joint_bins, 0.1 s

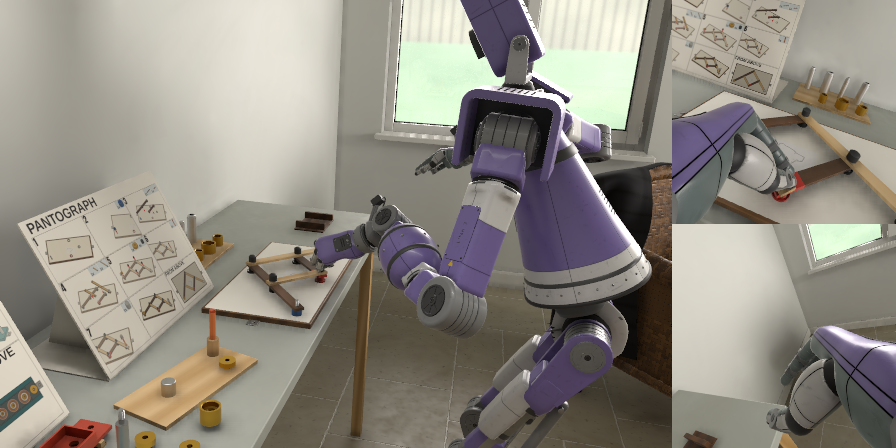R joints -41 56 48 131 11 -45 135, 394 -483 1000, 79 21 -58, 25 -97 0, 19, tips 15 23 124, 15 71 126, 7 44 74, -10 40 66. L joints 26 32 -40 128 -16 -71 111, 455 86 886, 48 -52 -71, -74 -67 0, 0, tips 13 -38 125, 17 -47 124, 6 -44 71, -10 -41 62. Torso joints 459. Base. Camera -103 1367 1422, 36 -88 -30, -92 -39 4

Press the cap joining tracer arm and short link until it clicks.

128 128 127 128 128 128 128 50 128 128 128 128 128 128 128 128 128 128 128 128 133 128 133 129 131 118 129 0 128 135 130 127 120 131 128 128 128 128 128 128 129 128 128 128
